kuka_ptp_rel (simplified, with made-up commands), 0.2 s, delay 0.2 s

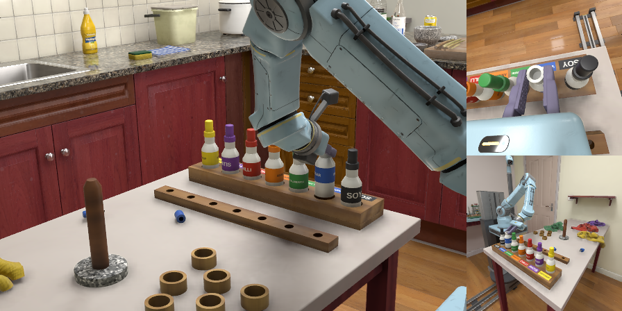R joints -21 45 -44 115 -73 39 -55, 511 -252 136, -1 -86 -50, -100 1 1, 22. Torso joints 523. Camera -103 737 506, 63 -71 -31, -76 -65 -3

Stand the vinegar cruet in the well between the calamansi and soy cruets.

PTP_REL {A1 0.06, A2 1.14, A3 0.20, A4 0.01, A5 -0.23, A6 -0.62, A7 1.51}
GRIP(0.0)
